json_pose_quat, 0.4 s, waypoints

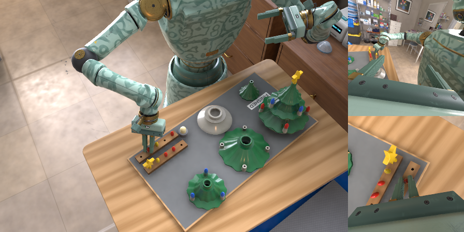R 523 -422 39, 38 -24 -89, -55 -84 -1, 12. L 383 82 308, -29 -94 -16, -96 29 3, 110. Base. Camera 1138 -502 1115, -54 17 -82, 36 93 -5
{"right": {"position": [0.523, -0.422, 0.039], "rotation": [0.063, 0.933, -0.278, 0.221], "gripper": 0.012}, "left": {"position": [0.383, 0.082, 0.308], "rotation": [0.528, 0.461, -0.605, 0.378], "gripper": 0.110}, "base": [0.000, 0.000, 0.000]}

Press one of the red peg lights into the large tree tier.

{"right": {"position": [0.525, -0.418, 0.059], "rotation": [0.062, 0.934, -0.274, 0.221], "gripper": 0.000}}
